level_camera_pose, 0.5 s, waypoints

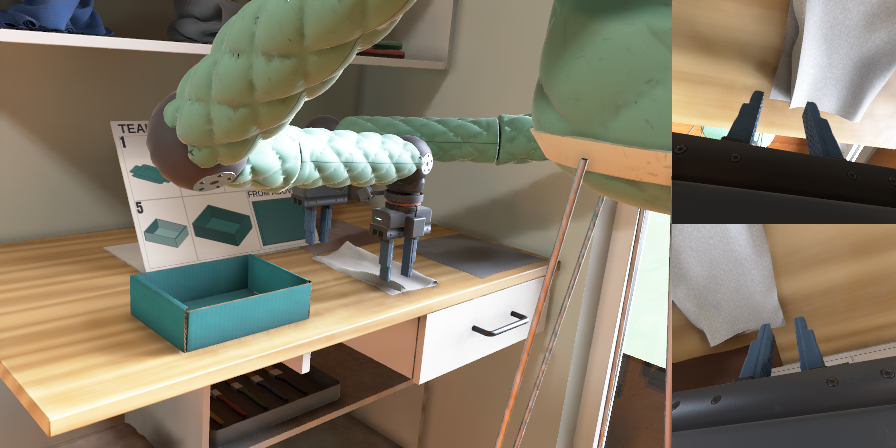R -12 371 1312, 0 100 0, -78 0 -63, 24. L 139 381 1154, 0 100 0, 78 0 62, 44. Base. Camera 1221, 2 25 97, 100 -7 0
R497593578500600500422500437024 L535595538500600500578500562044 B500500500

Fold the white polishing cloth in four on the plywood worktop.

R498589579500600500422500437024 L535592538500600500578500562044
